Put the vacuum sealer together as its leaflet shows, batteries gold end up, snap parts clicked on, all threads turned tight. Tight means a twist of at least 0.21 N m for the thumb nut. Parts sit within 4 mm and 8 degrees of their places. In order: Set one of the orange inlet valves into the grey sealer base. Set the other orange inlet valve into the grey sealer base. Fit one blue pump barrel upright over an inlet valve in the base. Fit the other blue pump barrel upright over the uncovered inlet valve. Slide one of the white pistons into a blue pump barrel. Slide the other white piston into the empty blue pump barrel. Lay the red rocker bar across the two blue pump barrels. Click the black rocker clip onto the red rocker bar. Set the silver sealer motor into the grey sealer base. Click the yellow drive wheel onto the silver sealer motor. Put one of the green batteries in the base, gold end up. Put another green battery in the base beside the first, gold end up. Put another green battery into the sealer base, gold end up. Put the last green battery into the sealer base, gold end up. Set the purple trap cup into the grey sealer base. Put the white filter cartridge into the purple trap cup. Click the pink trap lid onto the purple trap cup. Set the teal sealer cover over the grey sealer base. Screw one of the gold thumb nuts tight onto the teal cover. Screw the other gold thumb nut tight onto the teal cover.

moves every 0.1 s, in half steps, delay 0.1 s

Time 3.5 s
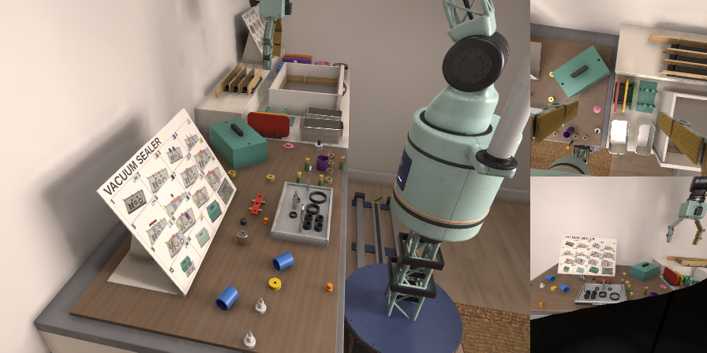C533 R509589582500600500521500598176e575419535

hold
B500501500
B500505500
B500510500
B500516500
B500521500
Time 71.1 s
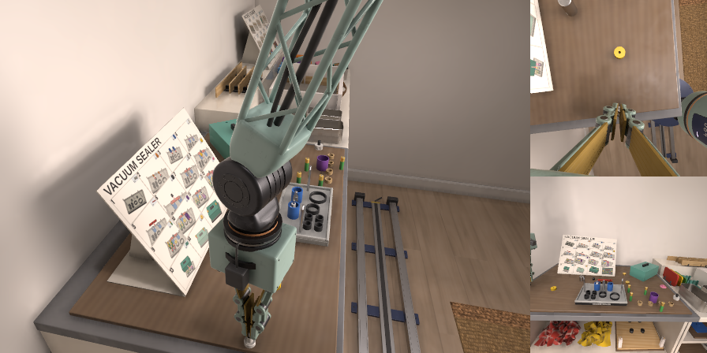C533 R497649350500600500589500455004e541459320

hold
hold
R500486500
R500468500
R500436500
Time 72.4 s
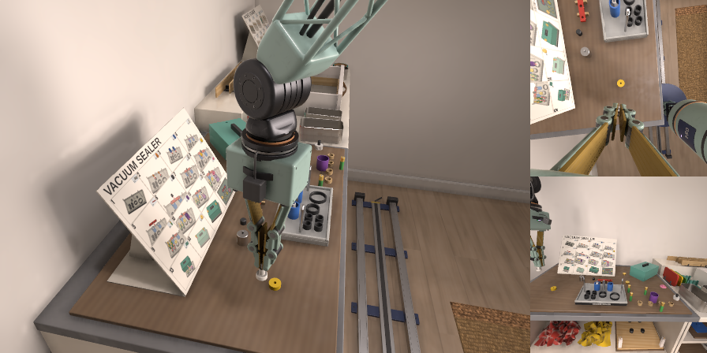C533 R505624376499600497589500455004e561453320

R536504630
R536502630
R536502630
R537502628
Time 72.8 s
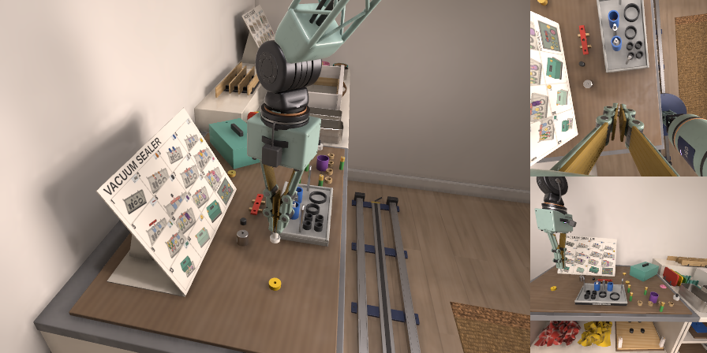C533 R512624403499600498589500455004e561457335

R537502628
R537504628
R536504630
R536504630
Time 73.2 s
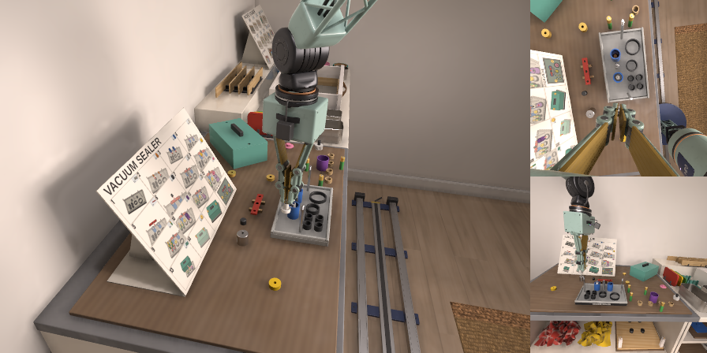C533 R518624425499600498589500455004e562462346

R534502629
R534506623
R533510614
R525522585
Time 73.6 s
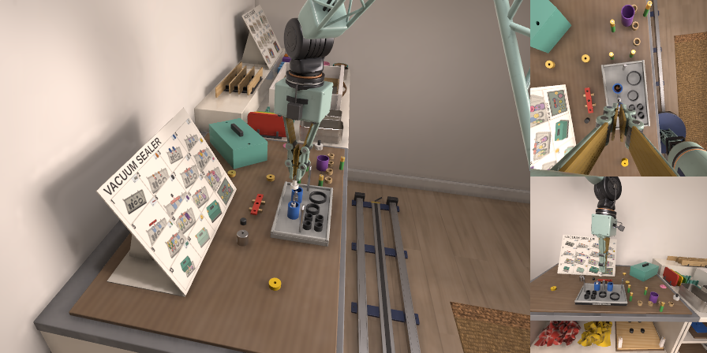C533 R526624454500600498589499455004e564472366

R515530555
R507536525
R503534509
R500528500
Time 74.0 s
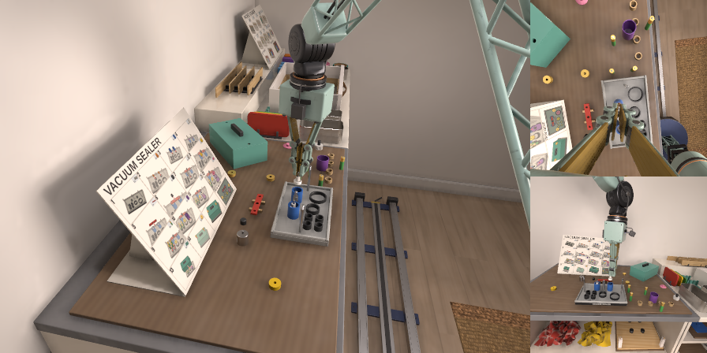C533 R528630461500600500589500455004e563477372

R500518500
R500510500
hold
hold
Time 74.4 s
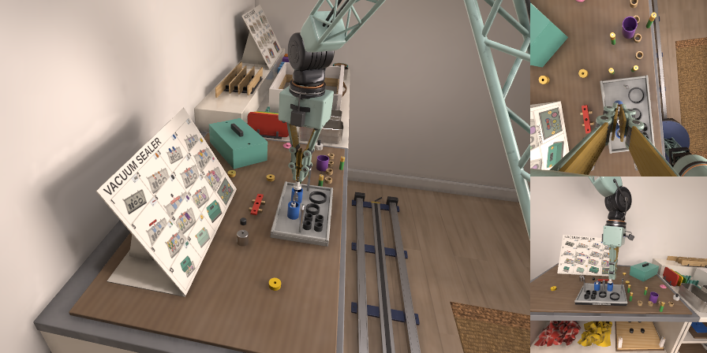C533 R528633461500600500589500455004e563477373

R500502500
R500502500
hold
hold
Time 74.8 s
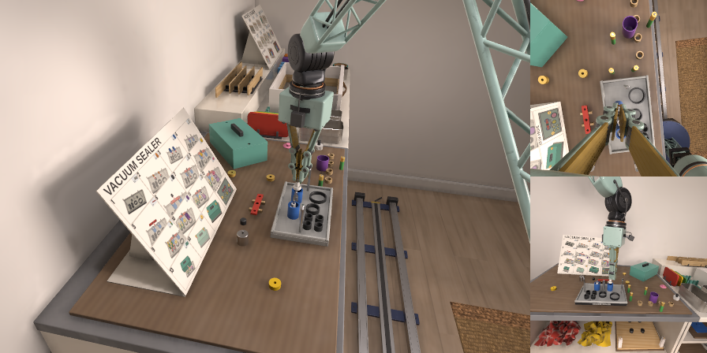C533 R528633461500600500589500455004e562477373

R501502502
R501506502
R501508502
R500506500
R500508500
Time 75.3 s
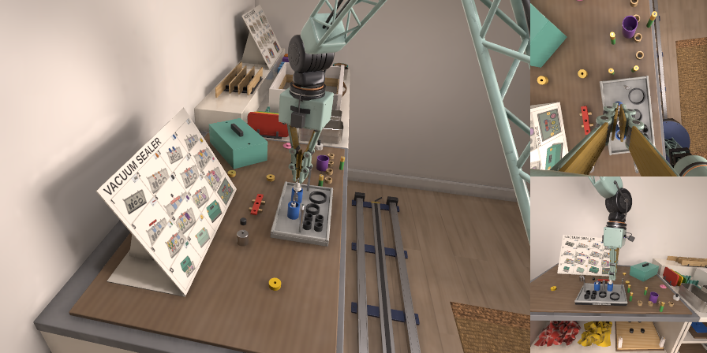C533 R528635461500600500589500455004e562478374

R500510500
hold
hold
hold
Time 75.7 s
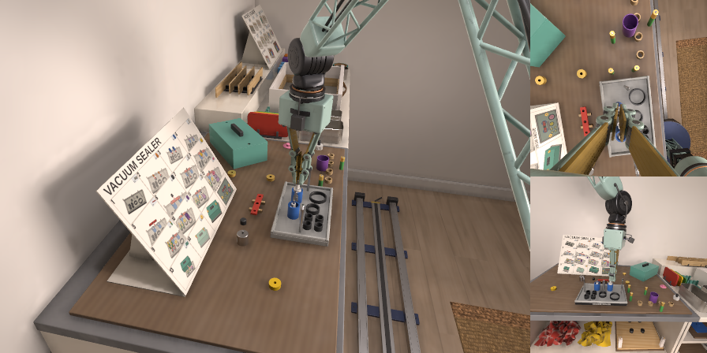C533 R528636461500600500589500455004e562479375

R500508500
R500516500
R500522500
R501520498
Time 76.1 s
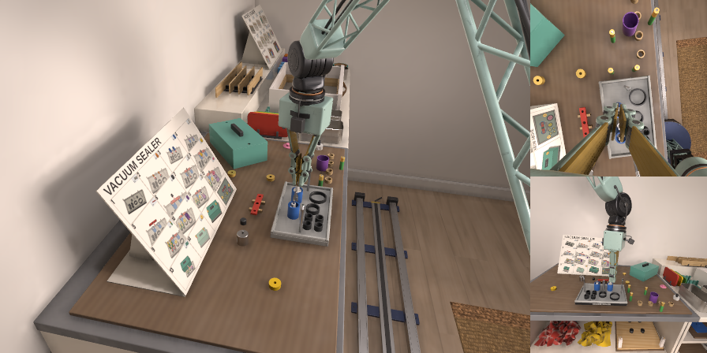C533 R528639461500600500589500455004e562480376

R500514500
R500506500500500500510
R500502500500500500509
hold
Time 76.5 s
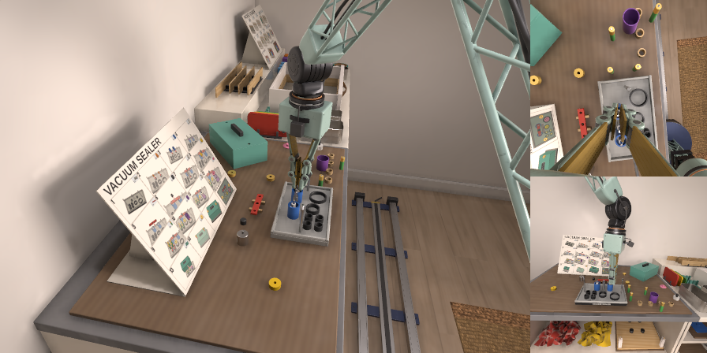C533 R528640461500600500589500455012e561480377

hold
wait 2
R500486500
R498474499
R496464499
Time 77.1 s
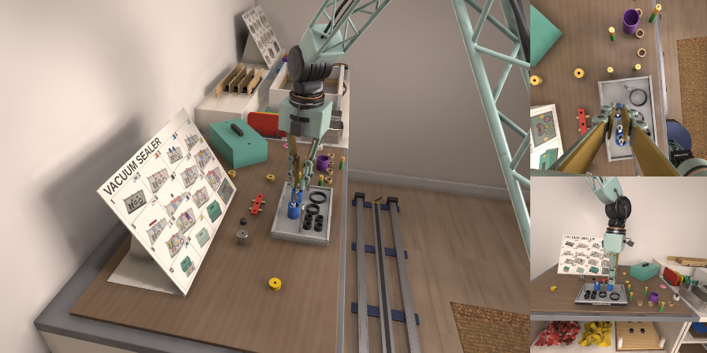C533 R528638461500600500589500455015e562479376

R490466499500498500511
R468476495500494500500
R443488489500490500500
R412506486500482500500
